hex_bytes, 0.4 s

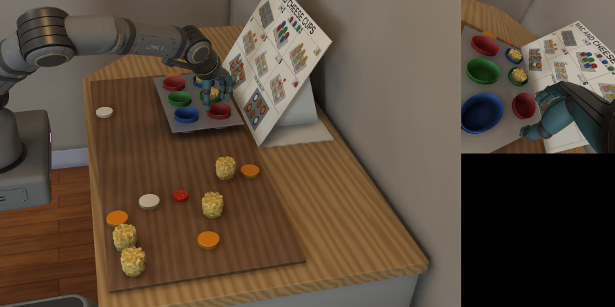R -15 700 1220, 0 100 1, 57 -1 83, 53, tips 12 6 105, 18 72 105, 3 73 105. Base. Camera 788, 2 57 82, 100 -3 0

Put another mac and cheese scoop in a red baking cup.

4A94B28007FC7E8AEC537800800800800800800800800800800800800
